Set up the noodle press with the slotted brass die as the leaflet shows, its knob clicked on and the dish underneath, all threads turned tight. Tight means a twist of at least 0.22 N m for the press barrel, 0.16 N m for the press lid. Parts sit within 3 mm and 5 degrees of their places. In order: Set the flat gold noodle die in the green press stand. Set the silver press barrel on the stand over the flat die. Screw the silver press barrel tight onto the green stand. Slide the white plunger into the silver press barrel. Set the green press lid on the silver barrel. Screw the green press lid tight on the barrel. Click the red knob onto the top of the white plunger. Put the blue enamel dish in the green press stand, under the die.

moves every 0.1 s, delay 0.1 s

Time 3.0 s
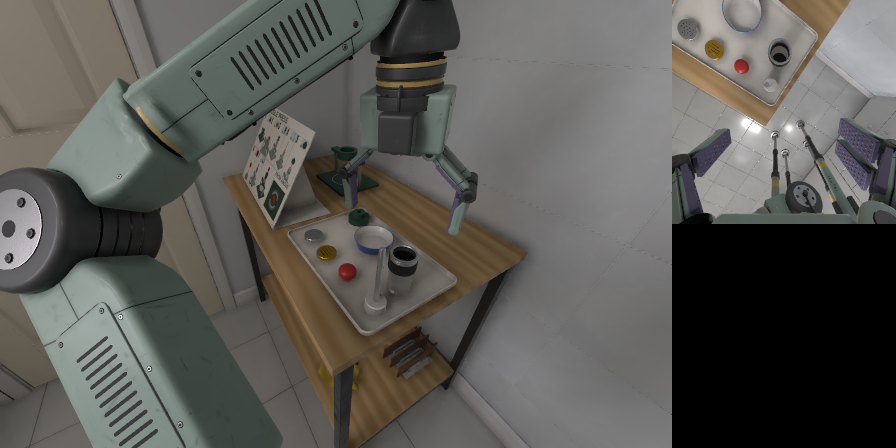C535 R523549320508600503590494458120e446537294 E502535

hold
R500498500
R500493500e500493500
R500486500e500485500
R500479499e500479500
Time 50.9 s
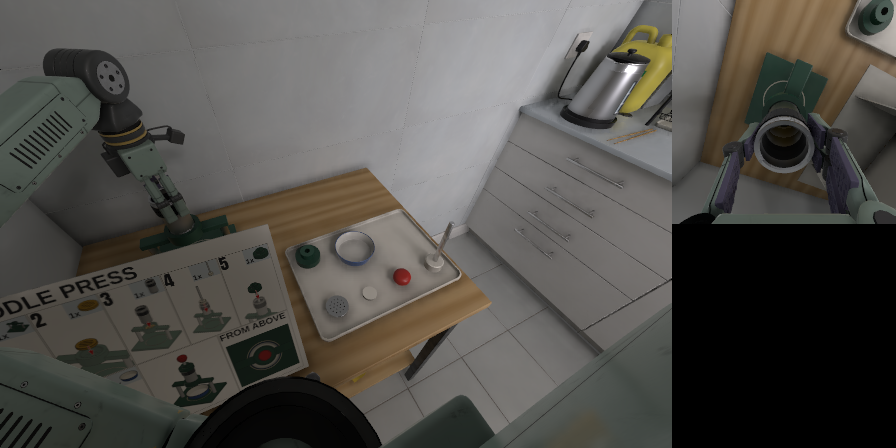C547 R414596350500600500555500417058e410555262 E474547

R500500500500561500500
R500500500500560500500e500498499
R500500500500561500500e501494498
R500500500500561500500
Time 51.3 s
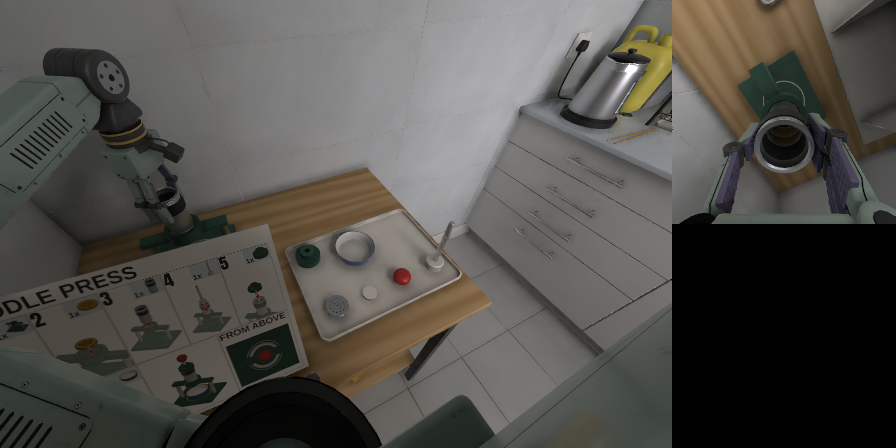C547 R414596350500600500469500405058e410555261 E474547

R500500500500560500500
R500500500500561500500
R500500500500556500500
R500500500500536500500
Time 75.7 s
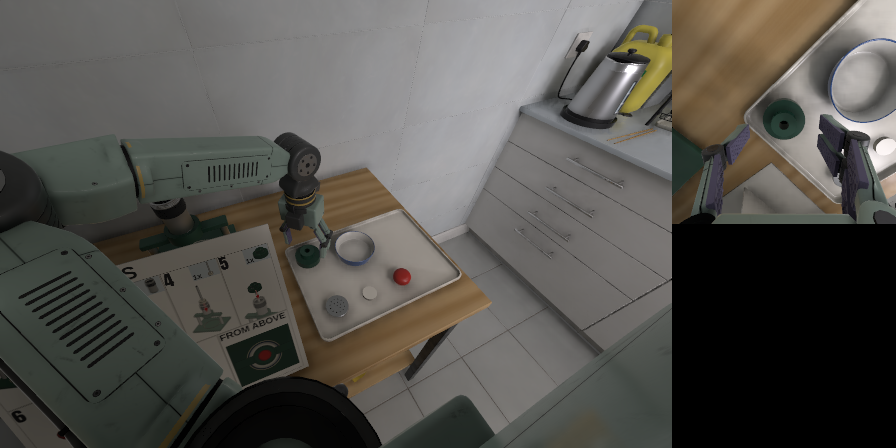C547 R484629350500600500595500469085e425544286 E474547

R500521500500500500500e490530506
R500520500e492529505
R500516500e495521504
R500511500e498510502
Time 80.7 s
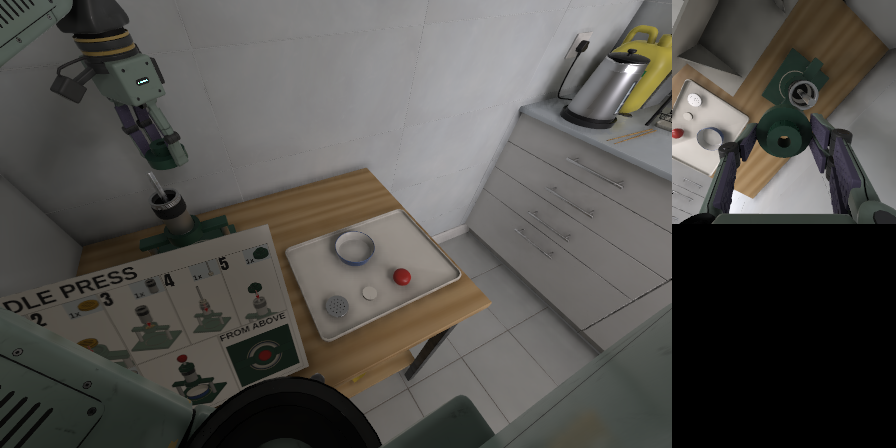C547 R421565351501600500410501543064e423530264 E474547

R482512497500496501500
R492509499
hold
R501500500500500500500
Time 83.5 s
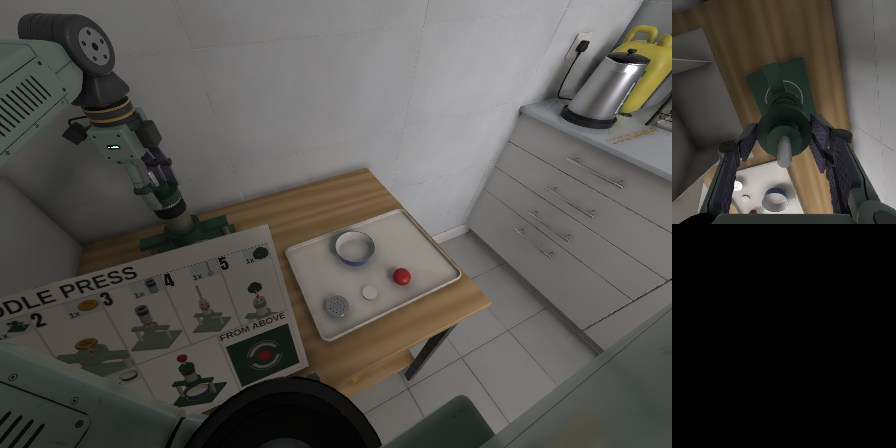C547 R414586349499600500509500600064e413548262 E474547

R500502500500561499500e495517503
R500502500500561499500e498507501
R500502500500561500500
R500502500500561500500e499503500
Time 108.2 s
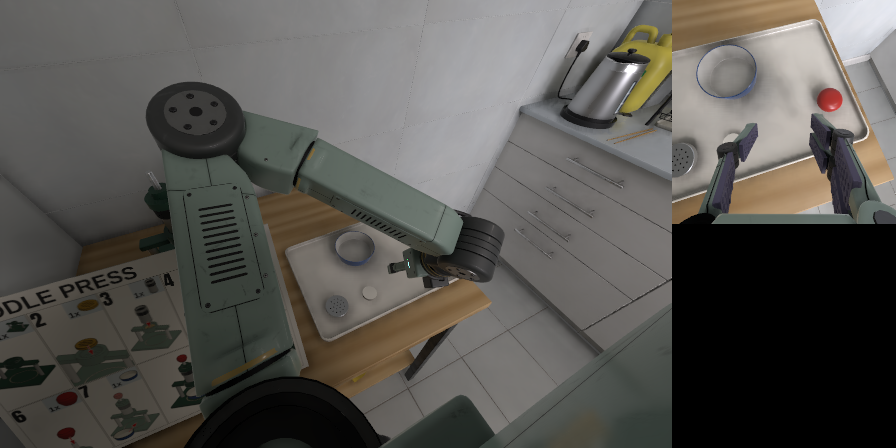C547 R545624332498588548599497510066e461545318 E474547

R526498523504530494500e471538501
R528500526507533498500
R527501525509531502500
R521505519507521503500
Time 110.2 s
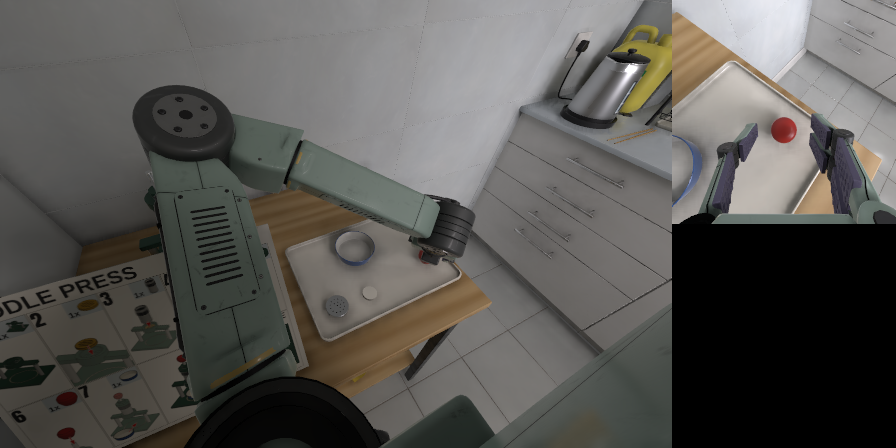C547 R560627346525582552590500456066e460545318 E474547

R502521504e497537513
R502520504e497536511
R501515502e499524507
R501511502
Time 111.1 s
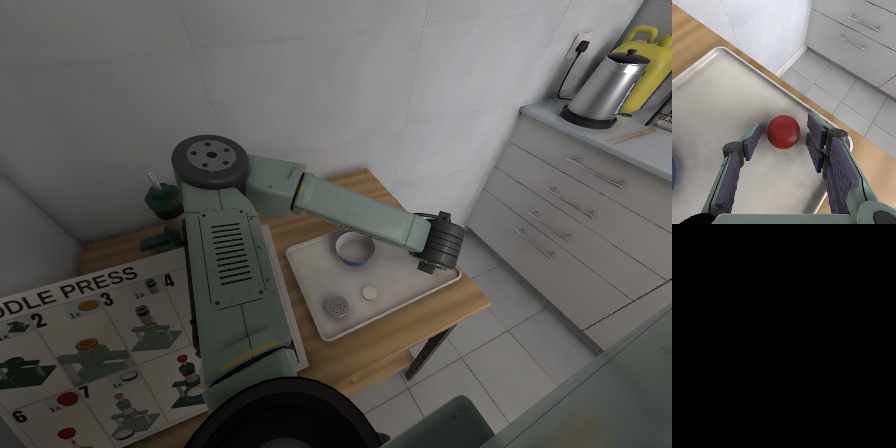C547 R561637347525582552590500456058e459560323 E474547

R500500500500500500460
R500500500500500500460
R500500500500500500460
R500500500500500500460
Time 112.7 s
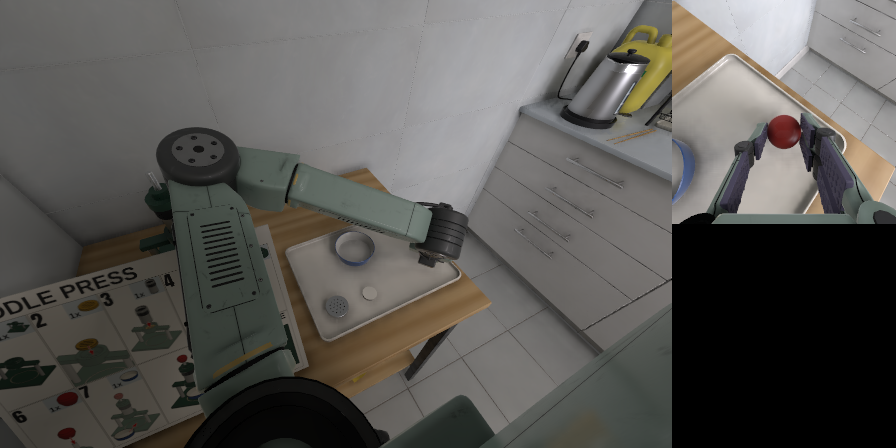C547 R556627347522583551593499463041e454552318 E474547

R455466501493478501500e474495482
R451470501493475501500e476492481
R449471500494474502500e478499484
R448471501496474502500e479500483
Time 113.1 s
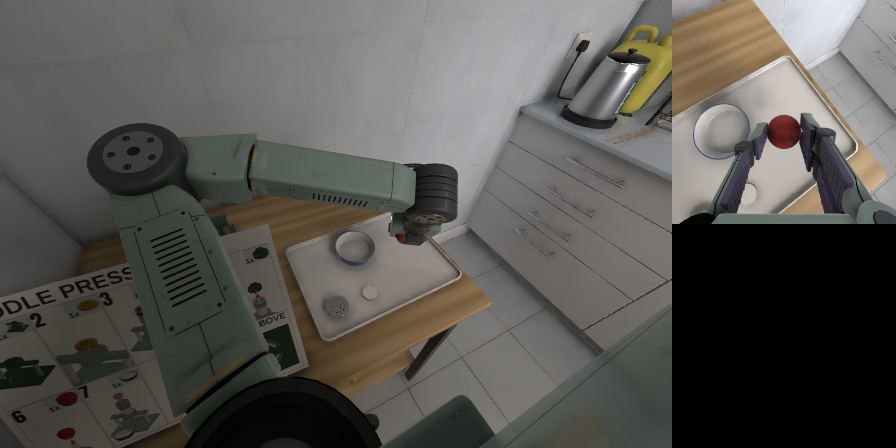C547 R537613347505588547600497495041e443551310 E474547

R447472501497474503500e481491480
R449473501498475503500
R449473501499476503500
R448472501501477503500
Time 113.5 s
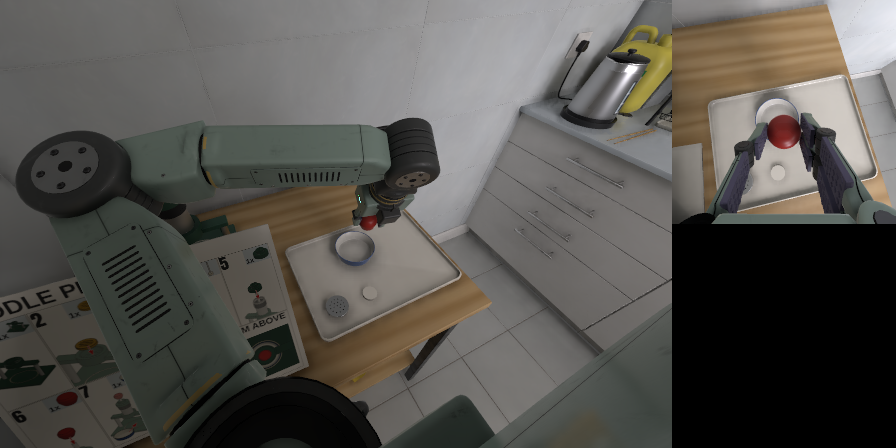C547 R515601347487590542595500531040e434546300 E474547

R447472501501477503500
R449473501502479504500
R448473501502481504500
R447472501503483503500e485492470
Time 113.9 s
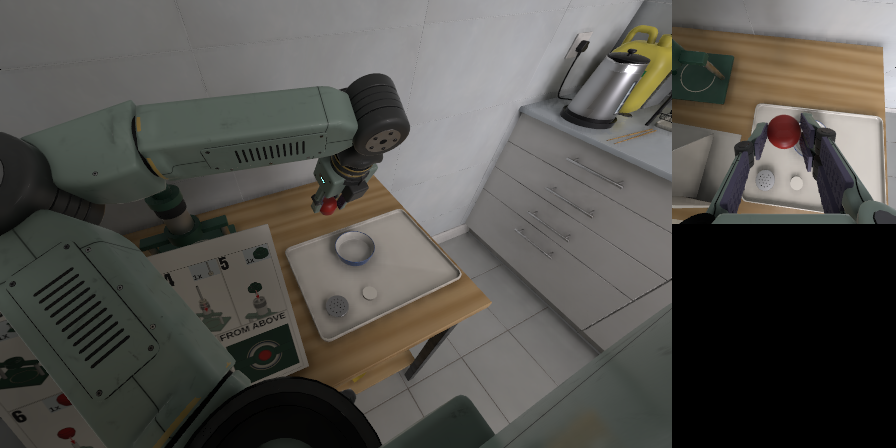C547 R493589348470588537581502559040e427540287 E474547

R448473501503485503500e485496471
R447474501503486503500
R447475501503488503500
R447476501503490503500
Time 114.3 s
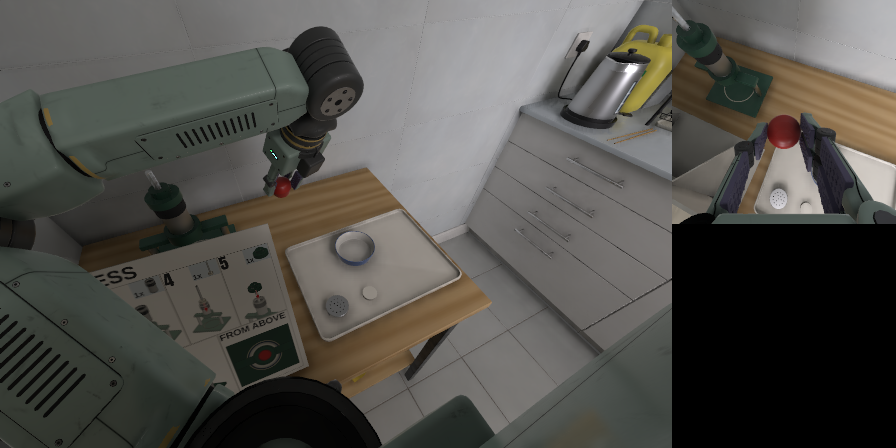C547 R470577348460585533566502575040e421538274 E474547

R448477501503492503500
R447479501503493502500e491497469
R445480501502494502500e492497469
R446482501502496501500
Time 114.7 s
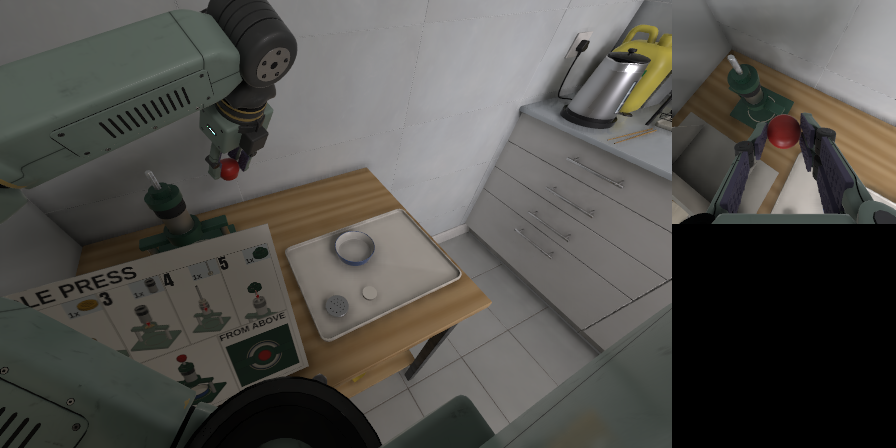C547 R448568348454583531557500582040e417537261 E474547

R445485501501497501500
R447489500501498501500
R451493500
R464500500501499501500
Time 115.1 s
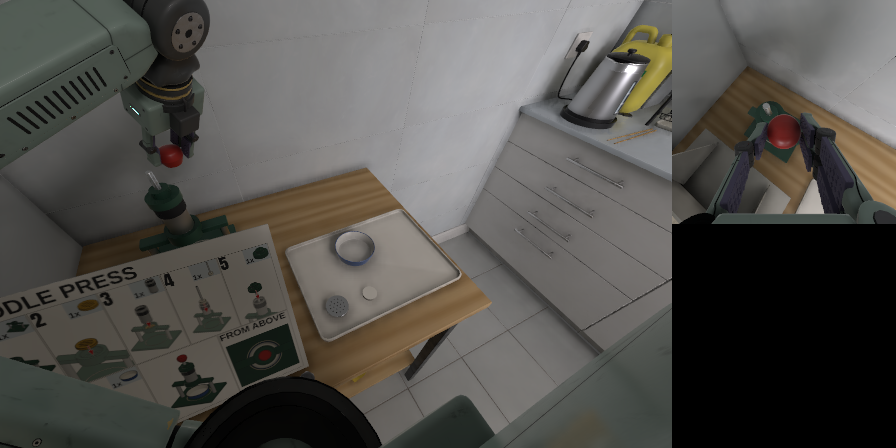C547 R424562348452582531554500584040e414540252 E474547

R477505500
R490505501
hold
hold
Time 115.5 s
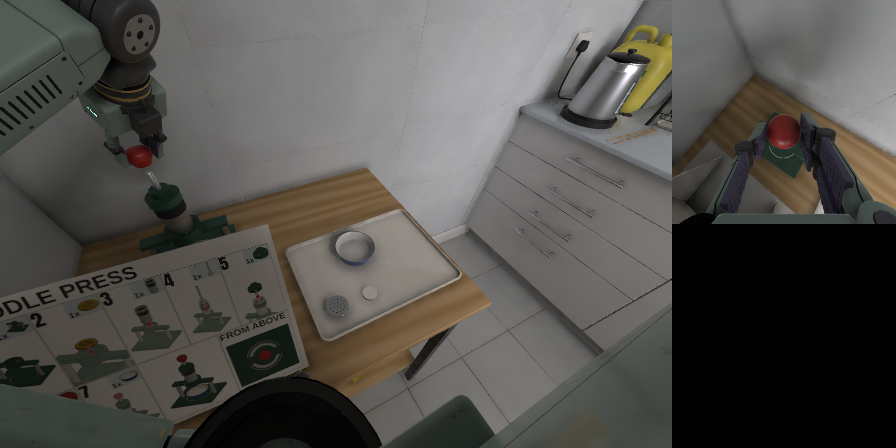C547 R416563348451582531553500585040e413542250 E474547

hold
R499505500
R498510500501500499500
R498511500
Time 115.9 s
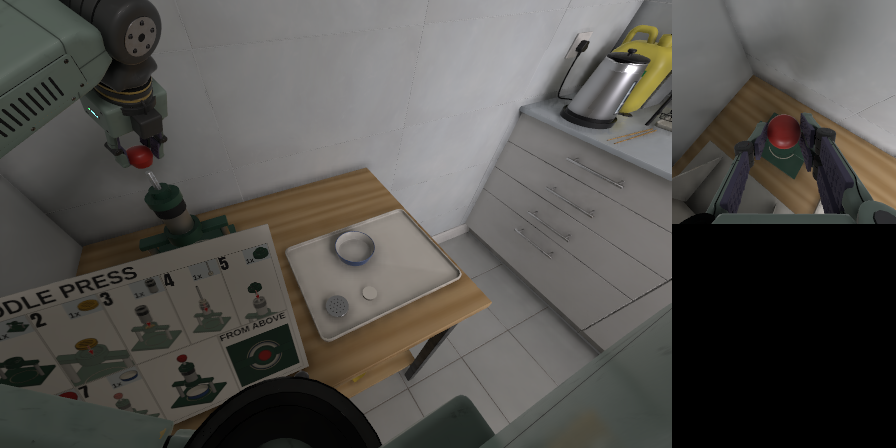C547 R415565349451582531553500585040e413543250 E474547

R500509500
R501509500
R500511500
R500511500
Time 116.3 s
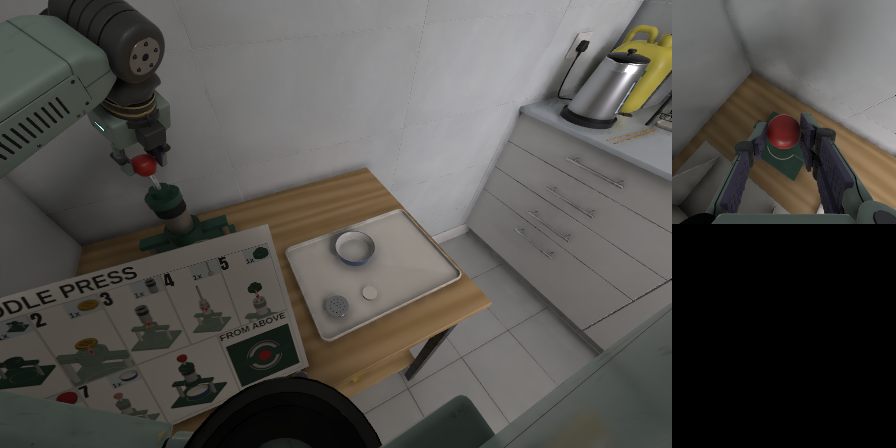C547 R415569349452582531553499585040e412545249 E474547

R500510500
R500508500
R499511500
hold
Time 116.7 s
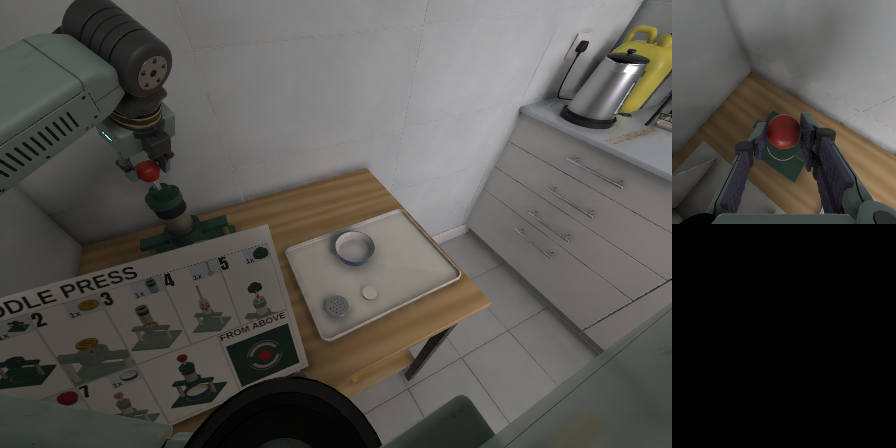C547 R415571349451581532553498585041e411546249 E474547

R499509501
R499504501
R499497501
R500490501
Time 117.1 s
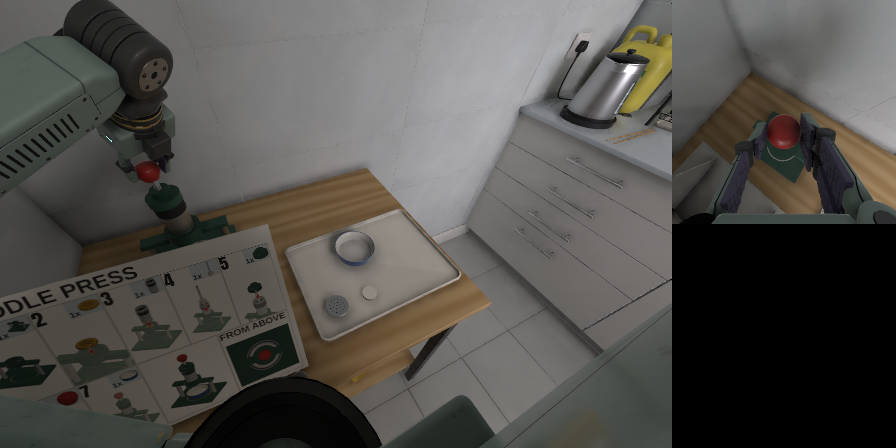C547 R415571348451581531553499585041e411546249 E474547

R500482500
R501481500
R500484500
R500491500
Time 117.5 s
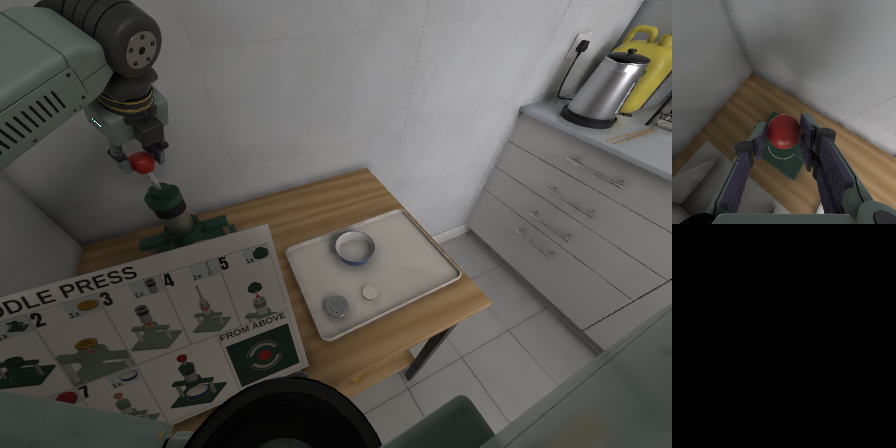C547 R415565349452582531553499585040e413543250 E474547

hold
R500499500
hold
R500501500
R501508500
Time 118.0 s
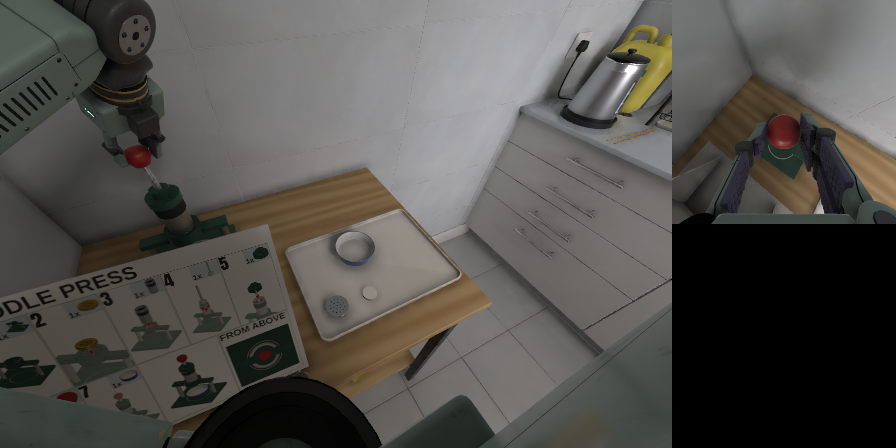C547 R415564348452582531553499585040e413542249 E474547

R500515500
R500517500e495511500
R500515500
R501511500
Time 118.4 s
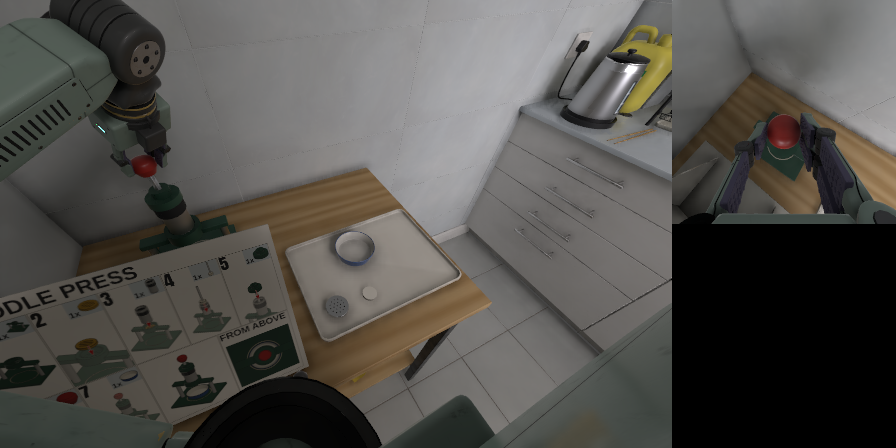C547 R415570349452582531553499585040e411546249 E474547

R500507500
hold
hold
R500503500500500500515
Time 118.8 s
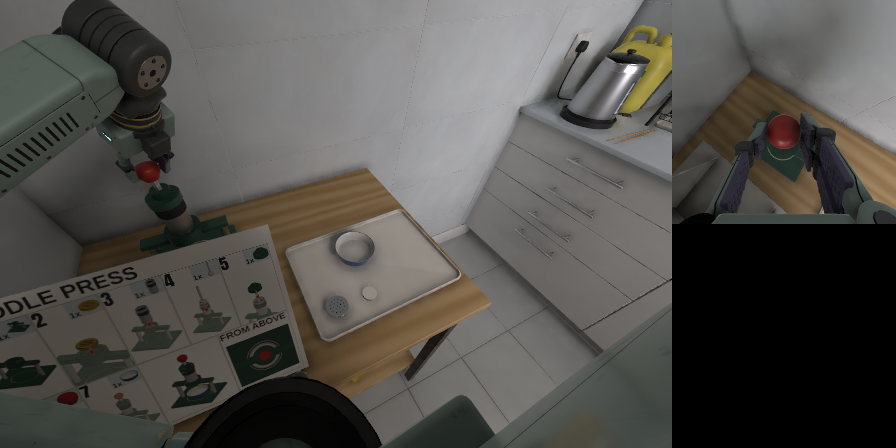C547 R415572349452582531553499585040e411547249 E474547

hold
hold
hold
R500499500
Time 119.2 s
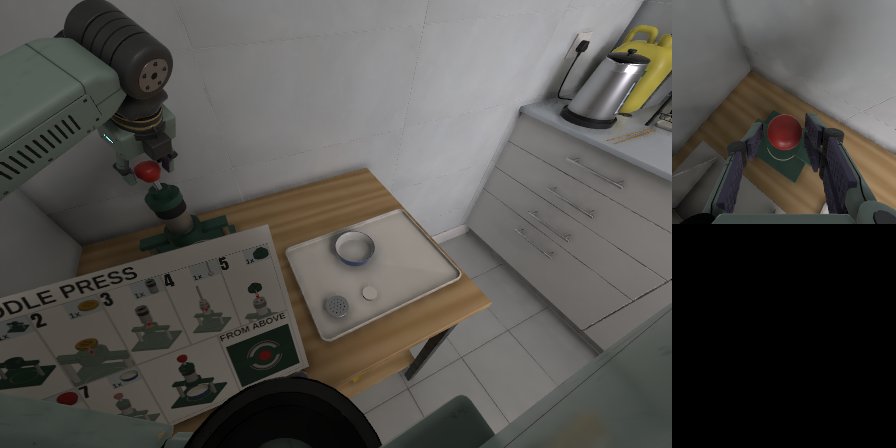C547 R415572349452582531553499585056e411547249 E474547

hold
hold
hold
R503491498500500500492
R508482496500501499500
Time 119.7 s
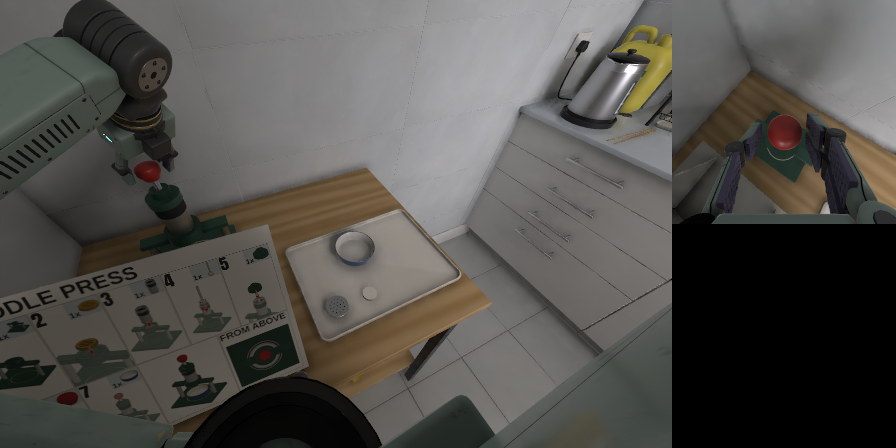C547 R416571348452582531553499585054e411546249 E474547

R520478493500502498500
R531482492500504497500
R543496494501508495500
R551510496501511493500
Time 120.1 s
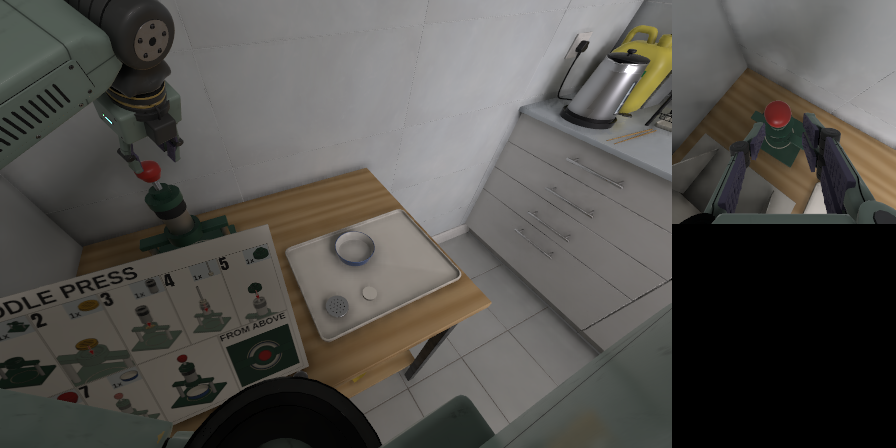C547 R428564345458583535559495581048e412543249 E474547

R554518498501513493500
R555521499502515493500
R553523500502515494500
R553524500502516495500e496519516
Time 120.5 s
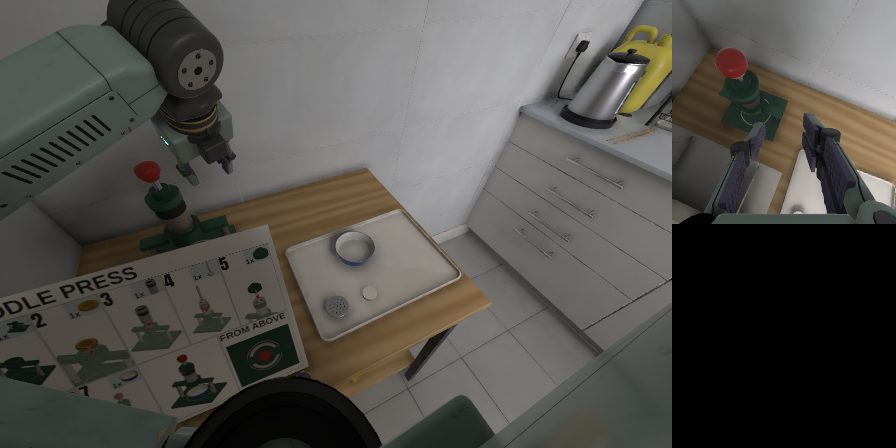C547 R451572345474585545573488567048e411549253 E474547

R553525501502516496500
R551525502503516497500
R551526503503516499500
R552528503503516501500
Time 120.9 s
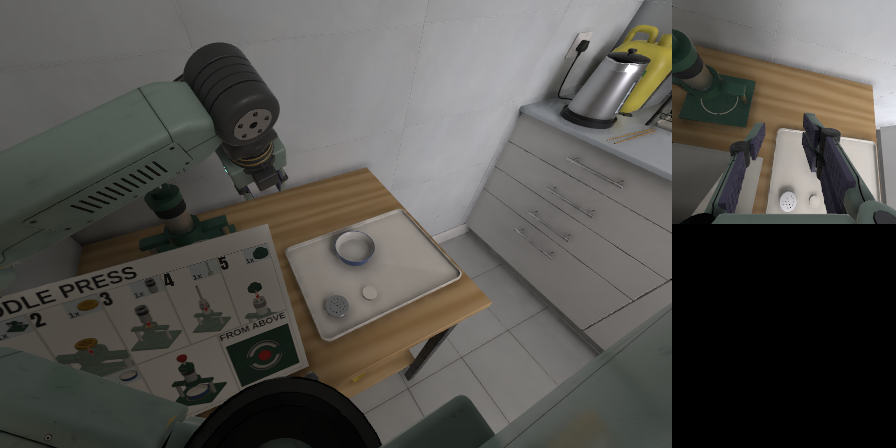C547 R474583346488584553586483548048e411554262 E474547

R550528503503515503500
R548528503503514504500
R549530503503514506500e515499540
R548531503503513507500
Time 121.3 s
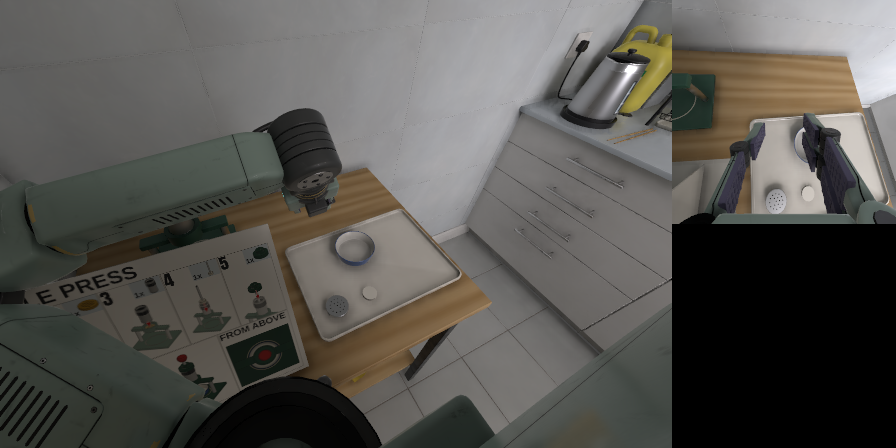C547 R495595347494581558595488528048e415554277 E474547

R548531503503511508500
R547532503502510509500
R546533503502509510500
R543535504502507510500
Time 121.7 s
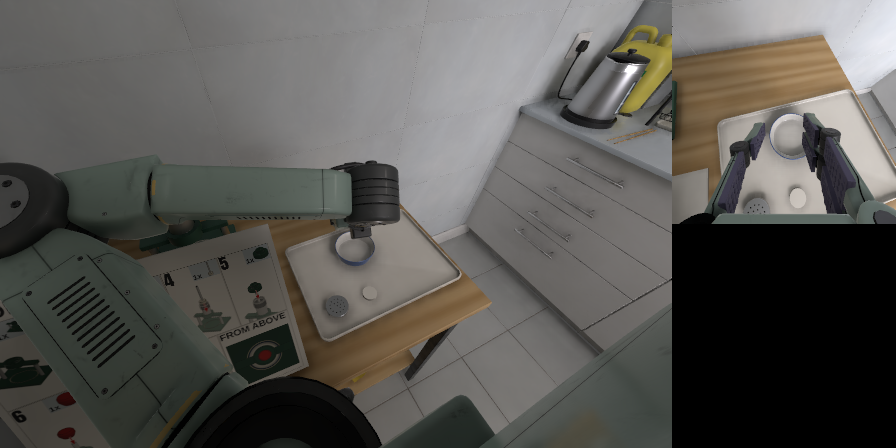C547 R515609348492578562599500513048e431550298 E474547

R538537505501505509500
R530535506501504508500
R519530505501503505500
R510523505500501502500
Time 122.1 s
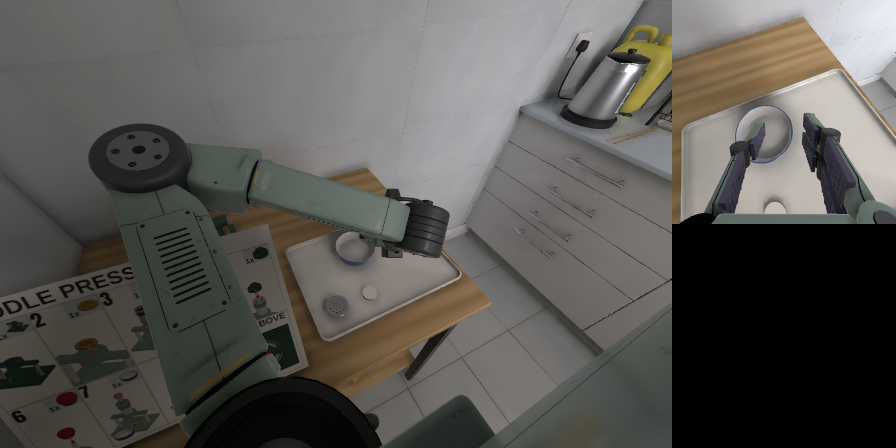C547 R528624351487576564599512507048e449552315 E474547

R503512503500500501500
R500504501
hold
hold
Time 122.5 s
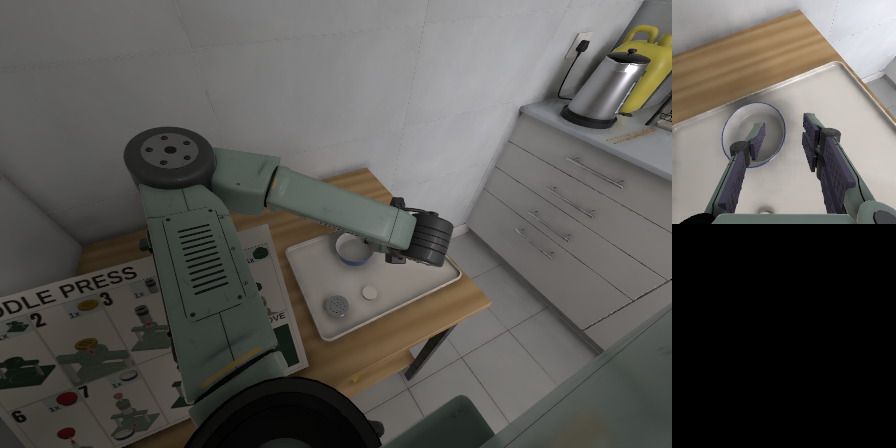C547 R529627351486576564599513507048e451554317 E474547

hold
Re503486497
Re508474495
Re511468493
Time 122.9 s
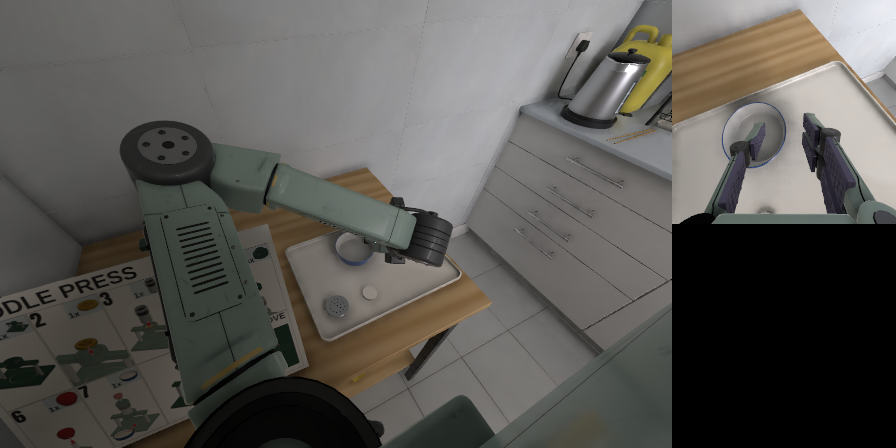C547 R529627351486576564599513507048e453549316 E474547

Re513467492
Re514468491
Re510478493
hold
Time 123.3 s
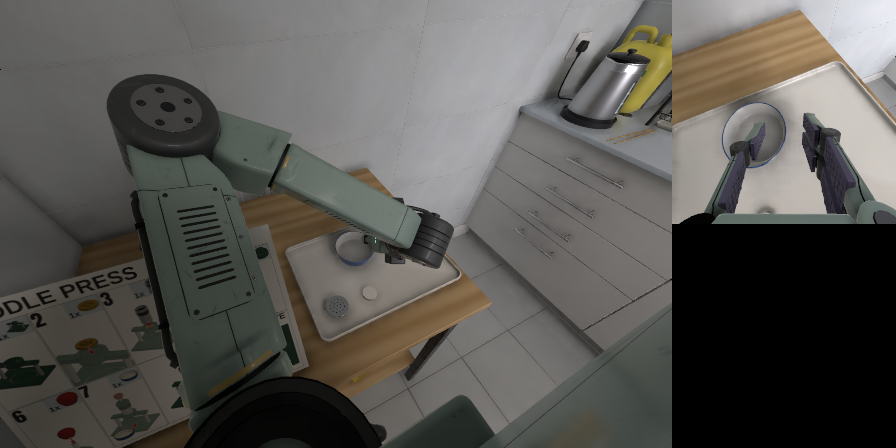C547 R529627351486576564599513507048e458536313 E474547

hold
hold
R500507503500500500482e495513506
R499515505e491527511
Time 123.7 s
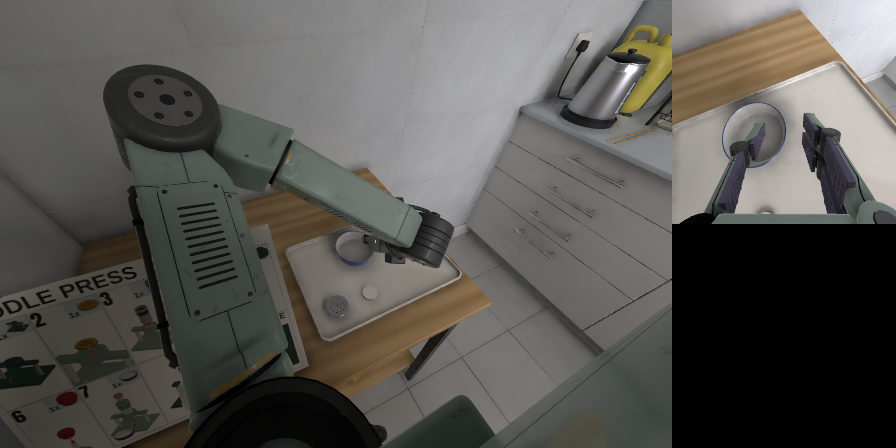C547 R528628352486576564599512507046e458538313 E474547

R498519506e489536513
R498517505e489533510
R498513504e491527507
R498510503e493519504
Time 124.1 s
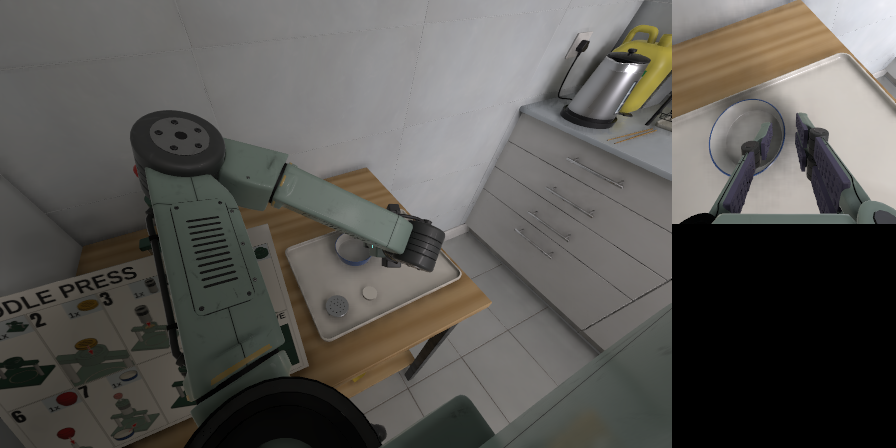C547 R528635354486576564599513507030e454552318 E474547

R500505502e497508502
Re499503501
hold
hold
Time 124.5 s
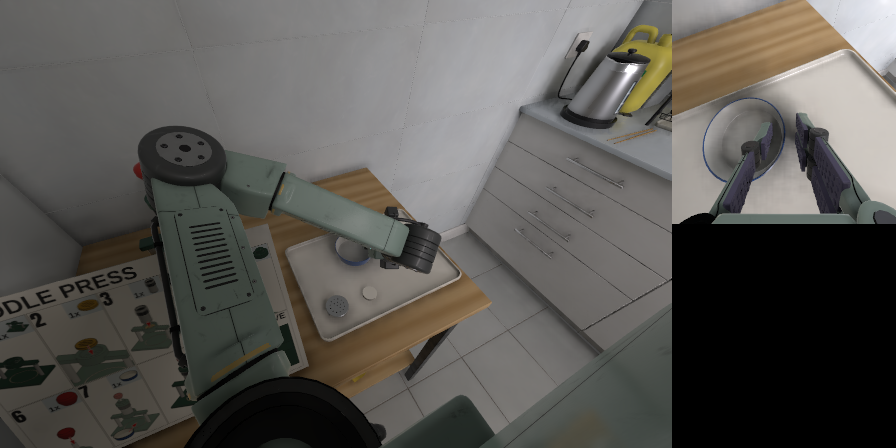C547 R528636354486576564599513507030e453554318 E474547

R500500500500500500470
hold
hold
hold
hold
